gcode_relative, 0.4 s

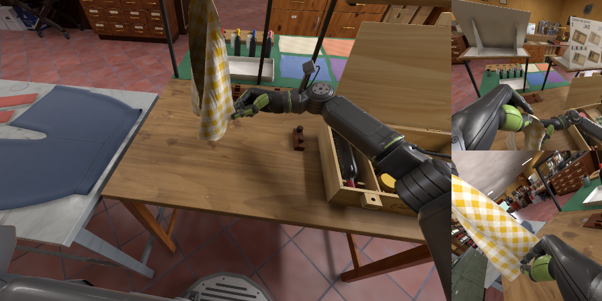R 520 47 181, -61 74 -28, 77 64 -2, 0, tips 14 41 125, 19 51 126, 6 44 70, -10 40 62, -21 39 56. L 533 121 444, 0 -67 -75, -100 0 0, 0, tips 14 -40 125, 21 -51 126, 6 -45 63, -10 -43 56, -22 -42 51. Base. Head 8 50. Camera 100 12 529, 63 9 -77, 14 -99 0

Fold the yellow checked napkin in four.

T1 M100 (middle) 0.2 0.1 -3.8
T1 M100 (ring) 0.1 0.3 -2.9
T1 M100 (little) -0.9 0.6 -2.4
T2 G91 G1 X0.0 Y0.0 Z0.0 A0.0 B0.0 C0.0 S0.5
